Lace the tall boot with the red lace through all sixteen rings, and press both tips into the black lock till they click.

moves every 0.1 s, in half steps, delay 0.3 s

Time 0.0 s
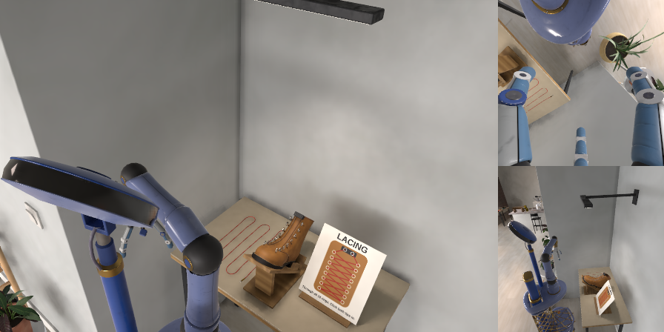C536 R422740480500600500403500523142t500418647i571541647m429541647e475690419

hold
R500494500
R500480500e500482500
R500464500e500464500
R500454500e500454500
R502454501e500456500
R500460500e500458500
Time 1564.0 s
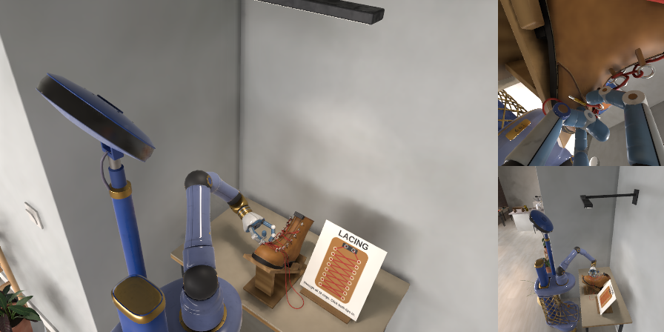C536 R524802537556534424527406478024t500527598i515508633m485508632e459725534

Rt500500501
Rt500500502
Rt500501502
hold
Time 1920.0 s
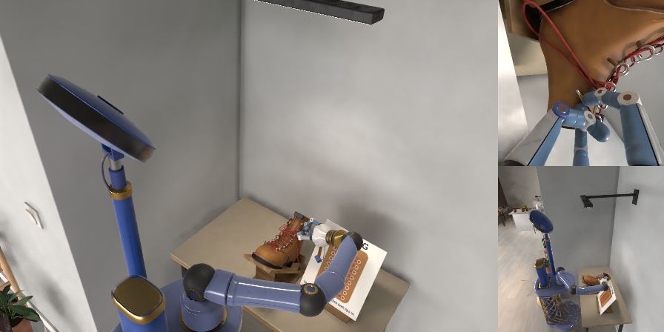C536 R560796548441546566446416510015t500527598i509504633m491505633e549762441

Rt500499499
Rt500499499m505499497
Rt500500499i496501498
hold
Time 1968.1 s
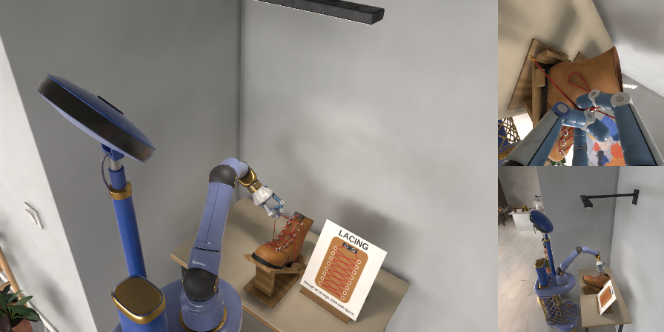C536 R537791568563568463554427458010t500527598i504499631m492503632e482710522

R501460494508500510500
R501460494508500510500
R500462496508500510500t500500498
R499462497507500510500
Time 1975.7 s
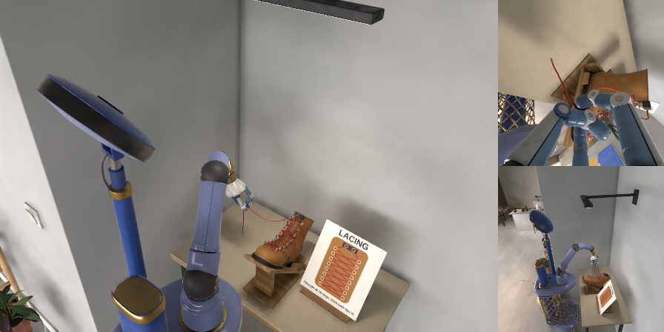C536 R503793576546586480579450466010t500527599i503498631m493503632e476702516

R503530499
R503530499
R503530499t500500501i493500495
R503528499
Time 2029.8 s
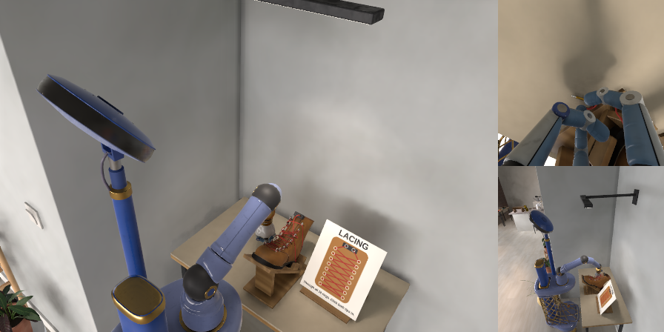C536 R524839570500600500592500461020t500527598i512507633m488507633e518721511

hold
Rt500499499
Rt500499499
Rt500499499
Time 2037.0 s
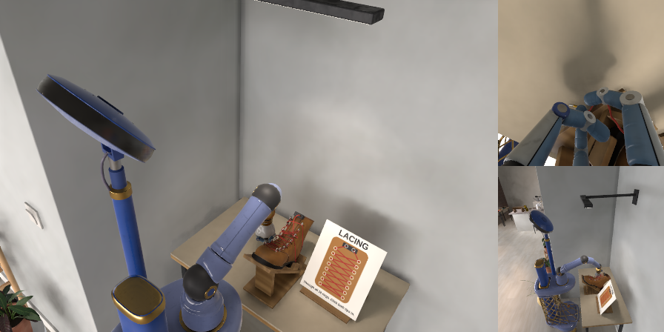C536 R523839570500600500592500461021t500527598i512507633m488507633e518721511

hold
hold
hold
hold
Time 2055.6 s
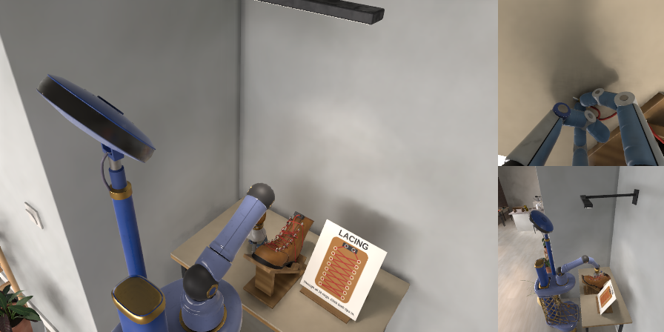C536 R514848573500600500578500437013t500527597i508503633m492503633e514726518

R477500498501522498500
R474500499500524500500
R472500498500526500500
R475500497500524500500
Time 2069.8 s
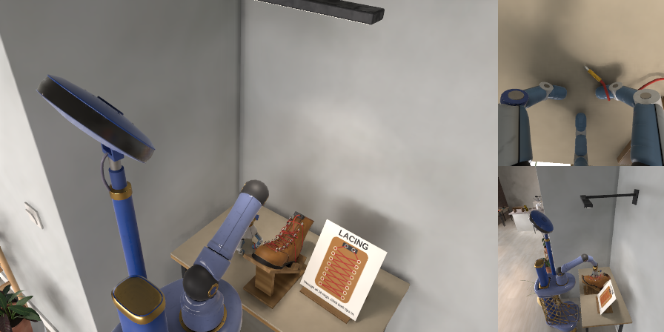C536 R504846576500600500552500415053t500466636i530518637m470517637e509725520

R500492500
R500492500
R500492500t500499501
R500490500
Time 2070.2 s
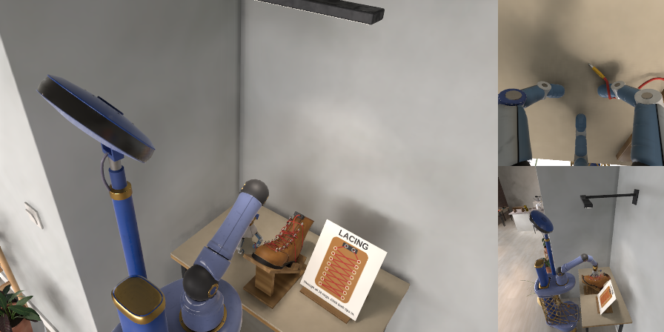C536 R504844576500600500552500415055t500465637i531518638m469518637e509724520

R500486500
R500482500
R500478500
R500474500
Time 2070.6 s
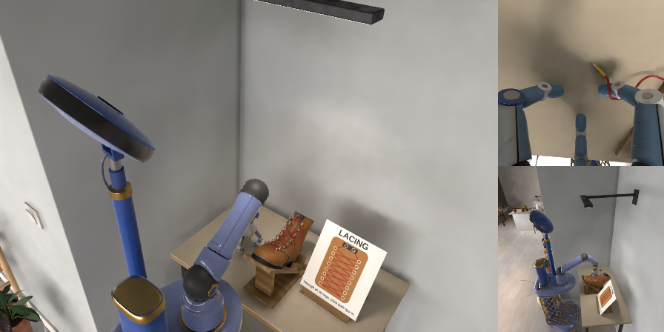C536 R504842576500600500552500415056t500464638i531518638m469518637e509722519

R500474500
R500478500
R502486501
hold
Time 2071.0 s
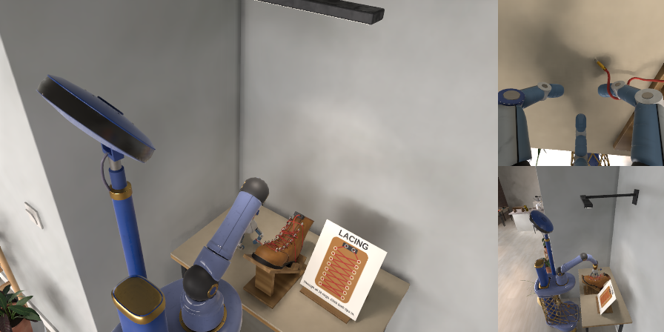C536 R504837576500600500552500415056t500464638i531518638m469518637e508719517

hold
hold
hold
hold
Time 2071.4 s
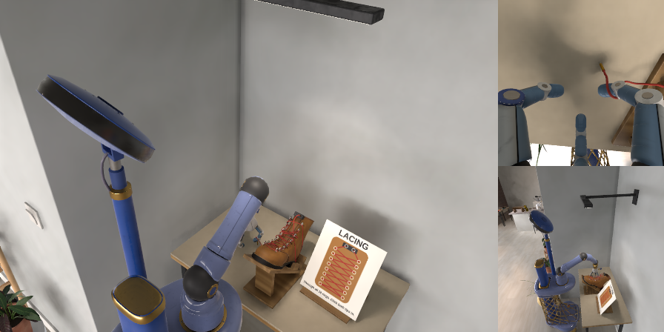C536 R504836576500600500552500415056t500464638i531518638m469518637e508719516

hold
hold
hold
hold
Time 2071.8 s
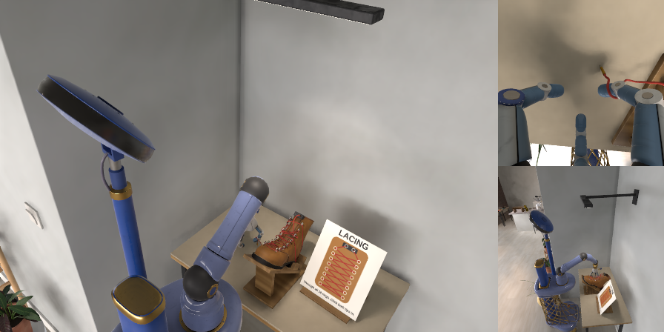C536 R504836576500600500552500415056t500464638i531518638m469518637e508719516

Rm499501501
Rt500494507i505503507m494503507
Rt500489509i509505509m491505509
Rt500484507i513508507m486508507
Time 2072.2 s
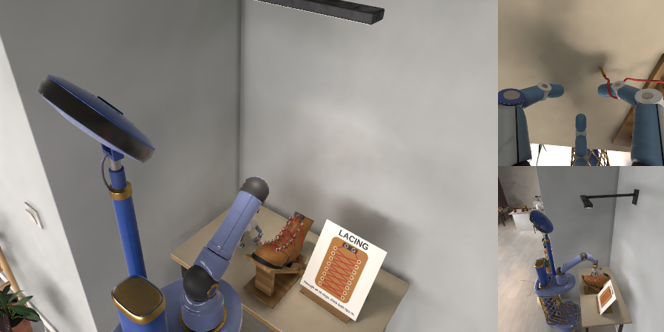C536 R504836576500600500552500415056t500464638i531518638m469518637e508719516

Rt500485503i515509504m485509504
Rt500482501i516509501m484510501
Rt500481500i517510500m484510500
Rt500483500i517509500m484509500
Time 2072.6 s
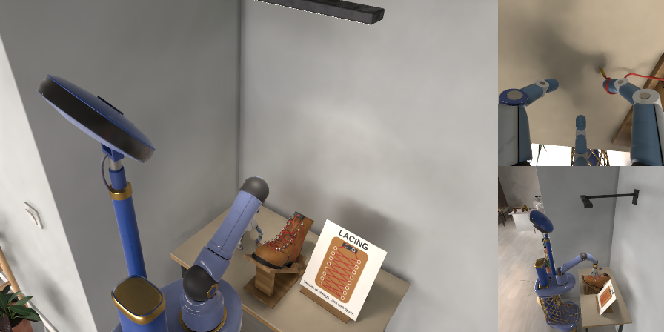C536 R504836576500600500552500415087t500448646i544525646m455526646e508719516

Rt500482500i516509500m484509500
Rt500490501i512507500m488506500
Rt500494501
Rt500495499m498501500
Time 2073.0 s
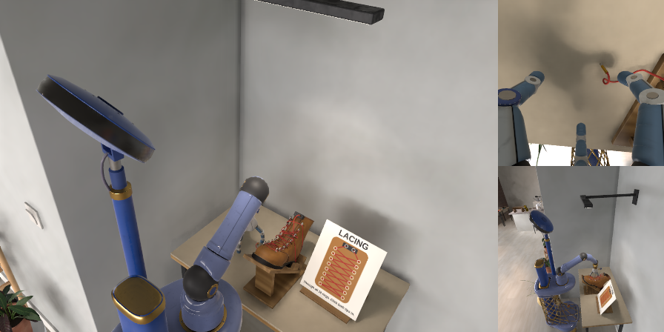C536 R504836576500600500552500415133t500426647i565537647m435537647e508719516

Rt500497499
Rt500499499
hold
hold
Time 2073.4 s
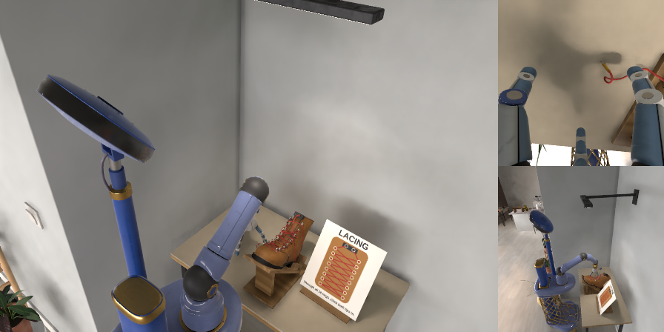C536 R504836576500600500552500415142t500417647i572541647m429541647e508719516

hold
hold
hold
hold
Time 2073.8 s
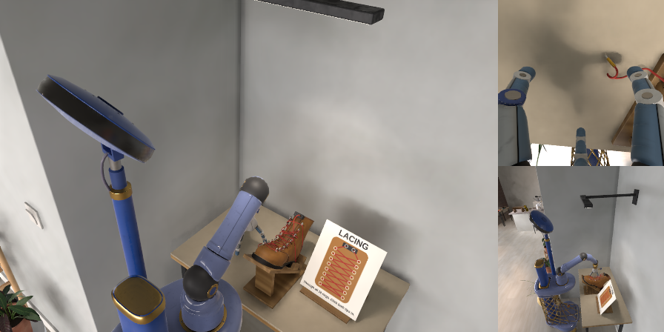C536 R504836576500600500552500415142t500418647i572541647m429541647e508719516

hold
hold
hold
hold
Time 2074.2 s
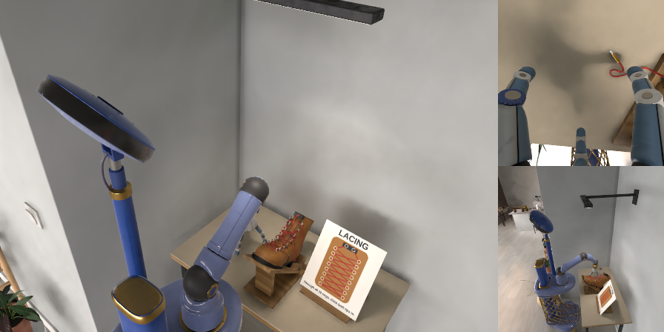C536 R504836576500600500552500415142t500418647i572541647m429541647e508719516

hold
hold
hold
hold
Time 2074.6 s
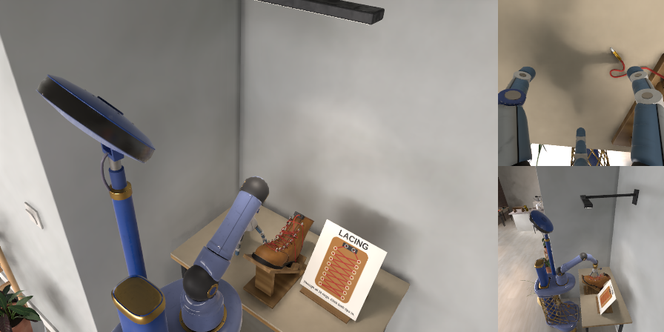C536 R504836576500600500552500415142t500418647i572541647m429541647e508719516

hold
hold
hold
hold
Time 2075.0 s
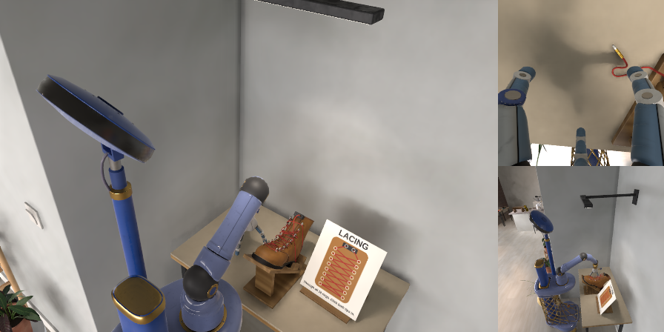C536 R504836576500600500552500415142t500418647i572541647m429541647e508719516

hold
hold
hold
hold
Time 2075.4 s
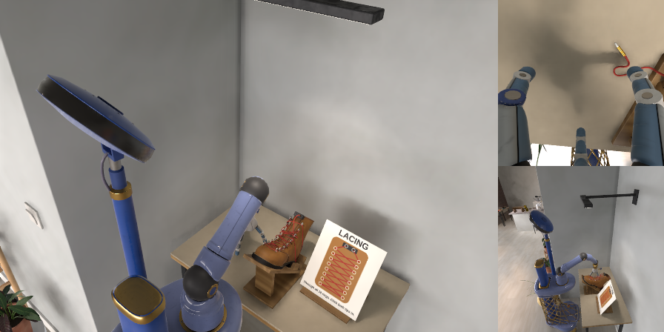C536 R504836576500600500552500415142t500418647i572541647m429541647e508719516

hold
hold
hold
hold
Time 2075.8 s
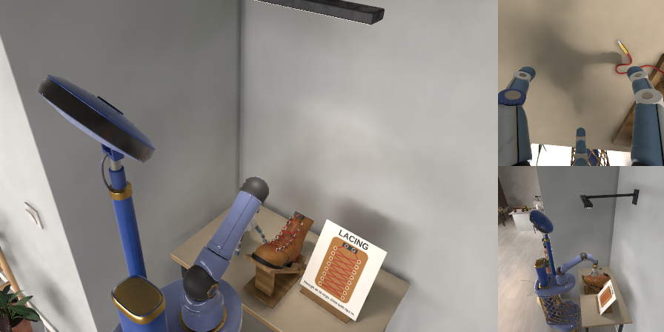C536 R504836576500600500552500415142t500418647i572541647m429541647e508719516

hold
hold
hold
hold
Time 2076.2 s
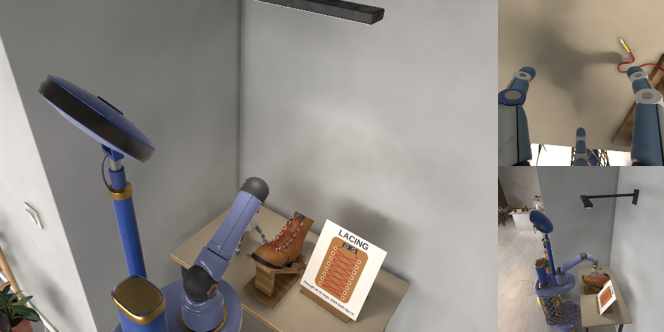C536 R504836576500600500552500415142t500418647i572541647m429541647e508719516

hold
hold
hold
hold
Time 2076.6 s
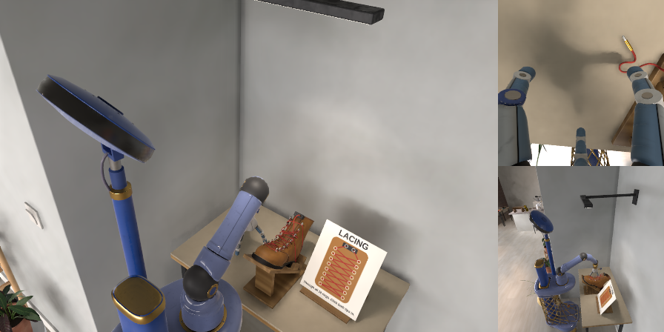C536 R504836576500600500552500415142t500418647i572541647m429541647e508719516

hold
hold
hold
hold
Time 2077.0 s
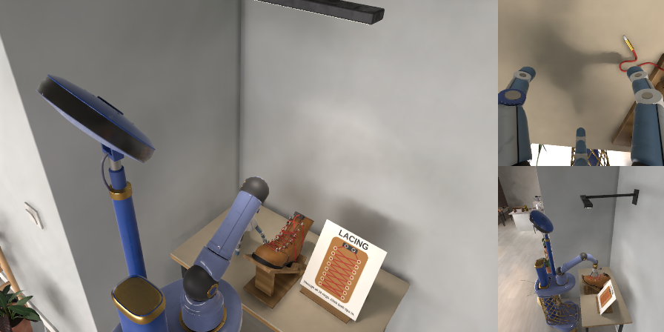C536 R504836576500600500552500415142t500418647i572541647m429541647e508719516

hold
hold
hold
hold
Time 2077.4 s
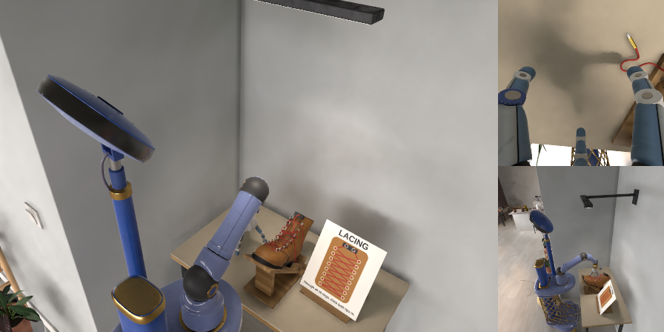C536 R504836576500600500552500415142t500418647i572541647m429541647e508719516

hold
hold
hold
hold
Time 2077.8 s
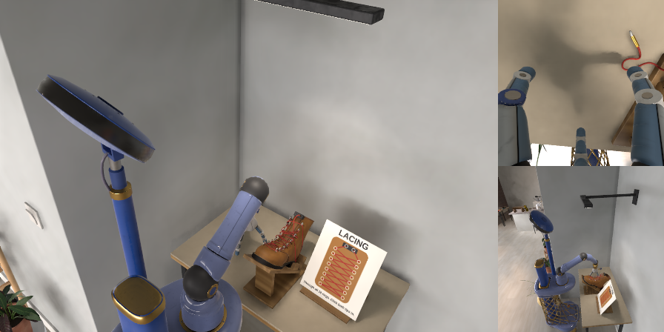C536 R504836576500600500552500415142t500418647i572541647m429541647e508719516

hold
hold
hold
hold
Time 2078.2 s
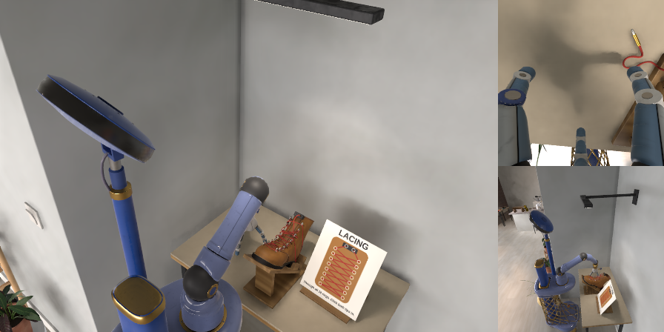C536 R504836576500600500552500415142t500418647i572541647m429541647e508719516

hold
hold
hold
hold
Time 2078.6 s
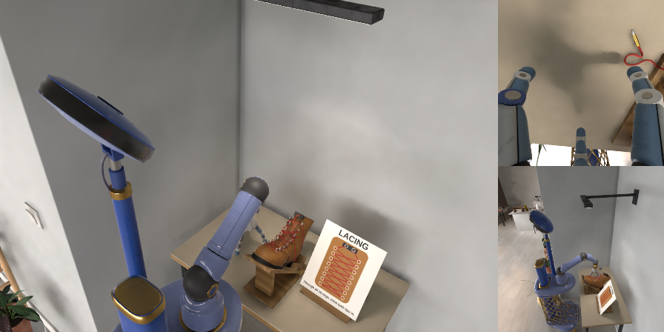C536 R504836576500600500552500415142t500418647i572541647m429541647e508719516

hold
hold
hold
hold
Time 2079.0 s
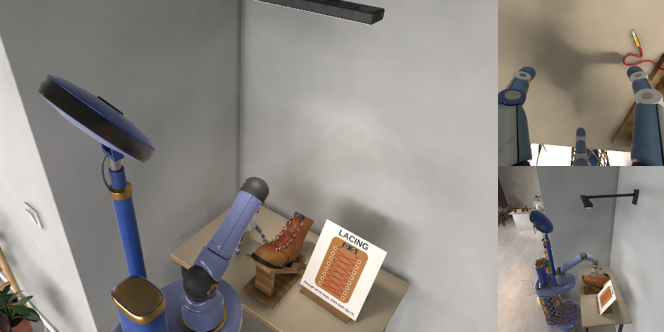C536 R504836576500600500552500415142t500418647i572541647m429541647e508719516

hold
hold
hold
hold
hold
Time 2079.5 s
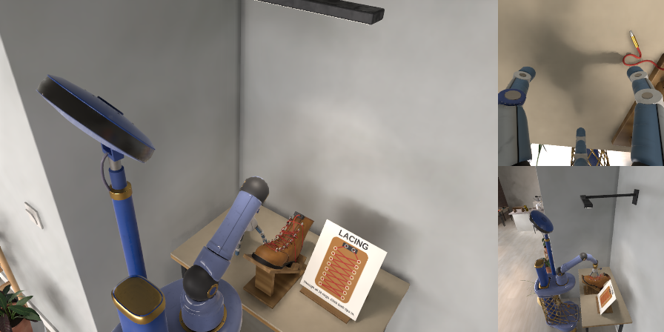C536 R504836576500600500552500415142t500418647i572541647m429541647e508719516

hold
hold
hold
hold
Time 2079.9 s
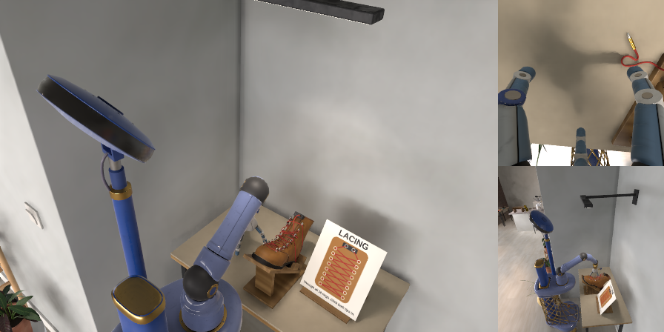C536 R504836576500600500552500415142t500418647i572541647m429541647e508719516

hold
hold
hold
hold
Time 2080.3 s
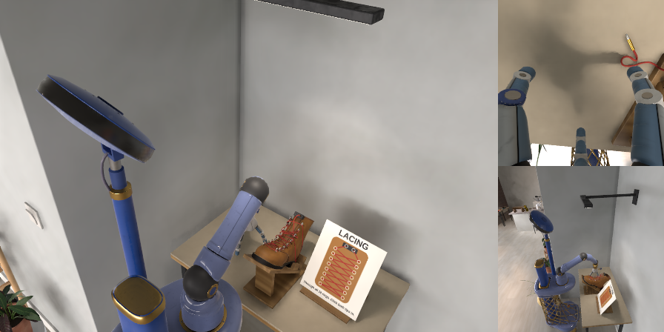C536 R504836576500600500552500415142t500418647i572541647m429541647e508719516

hold
hold
hold
hold
hold
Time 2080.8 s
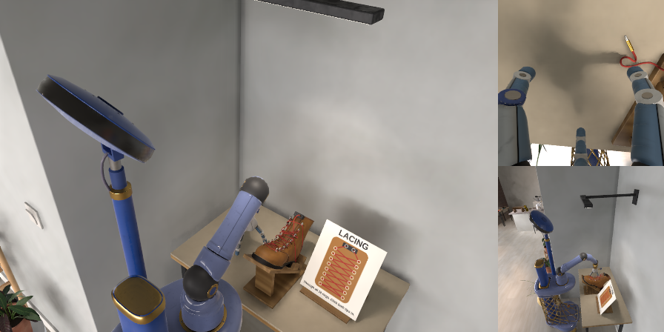C536 R504836576500600500552500415142t500418647i572541647m429541647e508719516

hold
hold
hold
hold
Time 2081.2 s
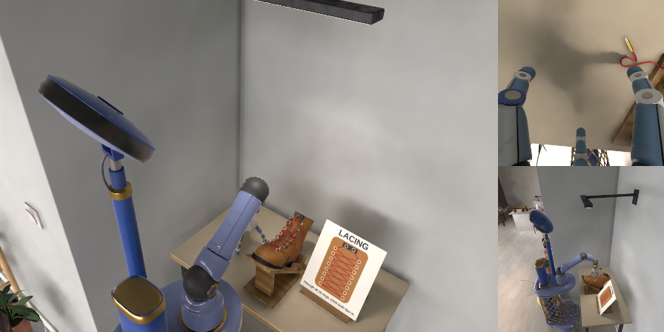C536 R504836576500600500552500415142t500418647i572541647m429541647e508719516

hold
hold
hold
hold
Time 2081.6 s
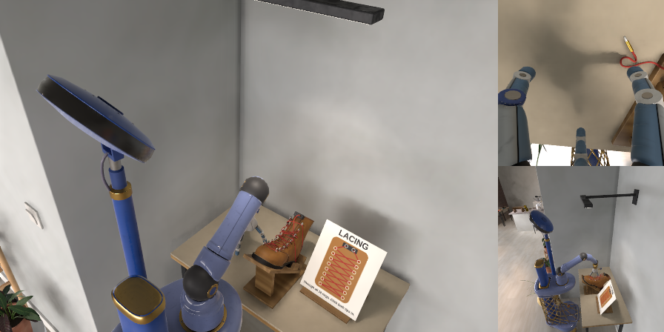C536 R504836576500600500552500415142t500418647i572541647m429541647e508719516

hold
hold
hold
hold
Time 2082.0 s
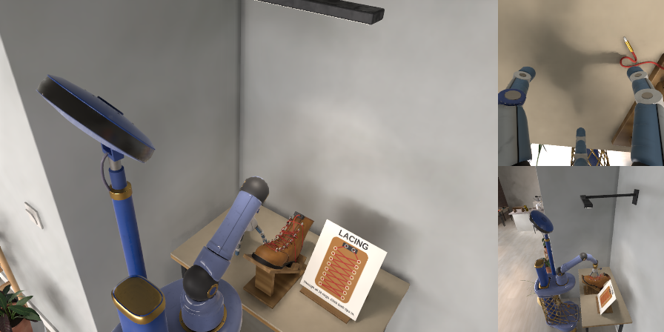C536 R504836576500600500552500415142t500418647i572541647m429541647e508719516

hold
hold
hold
hold
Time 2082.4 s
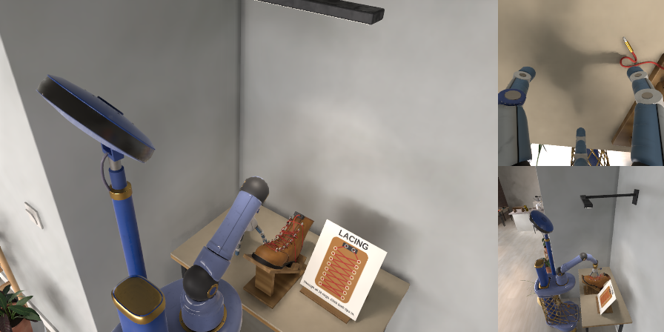C536 R504836576500600500552500415142t500418647i572541647m429541647e508719516

hold
hold
hold
hold
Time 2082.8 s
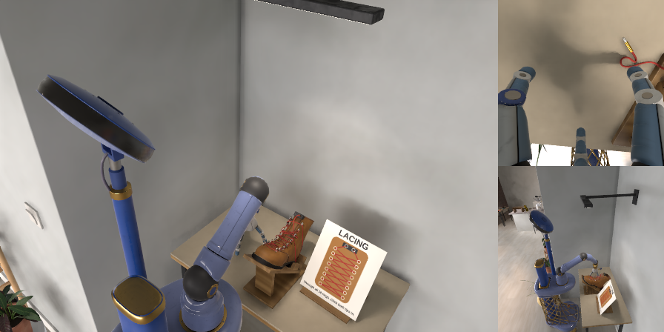C536 R504836576500600500552500415142t500418647i572541647m429541647e508719516

hold
hold
hold
hold
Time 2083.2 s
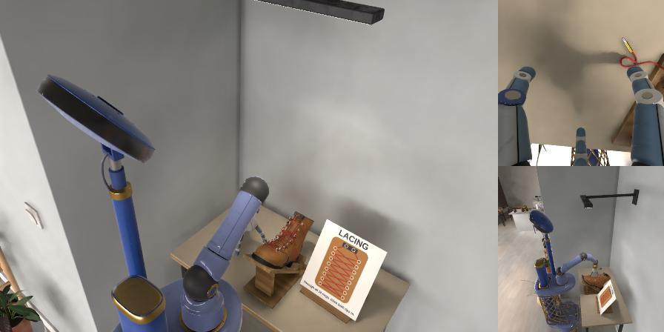C536 R504836576500600500552500415142t500418647i572541647m429541647e508719516

hold
hold
hold
hold
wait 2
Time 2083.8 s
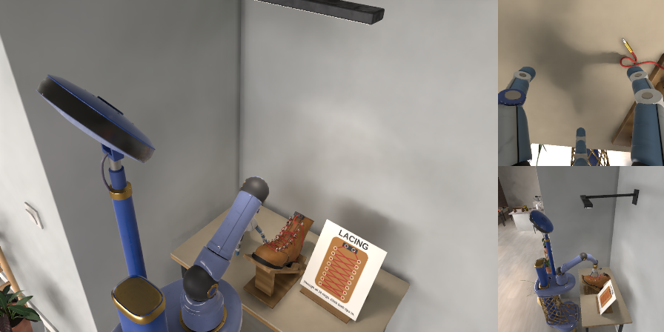C536 R504836576500600500552500415142t500418647i572541647m429541647e508719516

hold
hold
hold
hold
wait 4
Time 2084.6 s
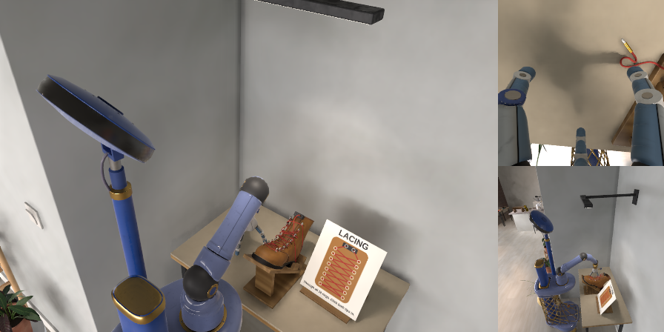C536 R504836576500600500552500415142t500418647i572541647m429541647e508719516

hold
hold
hold
hold
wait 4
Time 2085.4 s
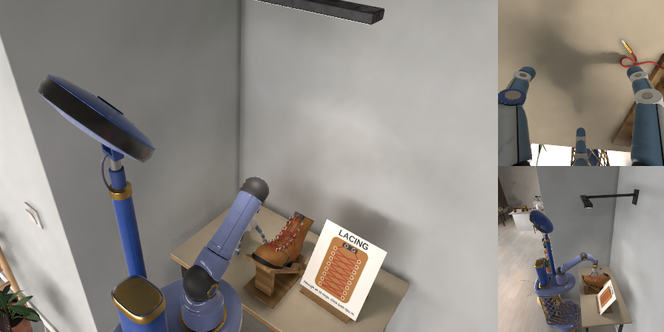C536 R504836576500600500552500415142t500418647i572541647m429541647e508719516

hold
hold
hold
hold
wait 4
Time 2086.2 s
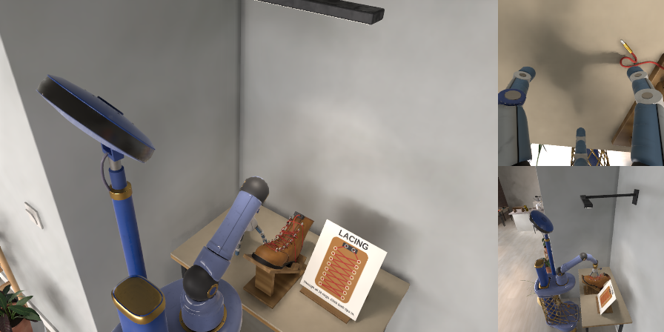C536 R504836576500600500552500415142t500418647i572541647m429541647e508719516

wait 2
Rt500503500i498499500m502499500
Rt500508500i493496500m507496500
Rt500512500i490494500m510494500
Rt500511500i491495500m509495500
Rt500508500i491495499m509495499
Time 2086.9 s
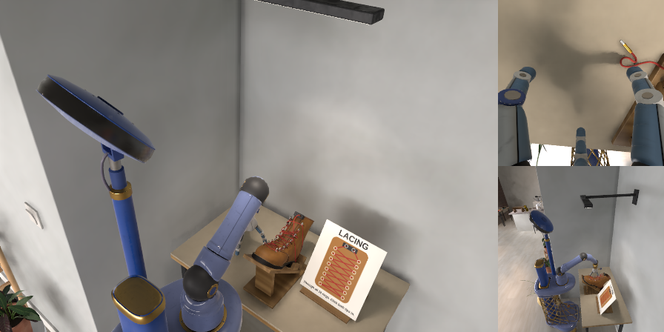C536 R504836576500600500552500415138t500424647i567539647m433538647e508719516

Rt500506500i491495500m509495500
Rt500504500i491495500m509495500
Rt500505500i490494500m510494500
Rt500506500i491495500m510495500
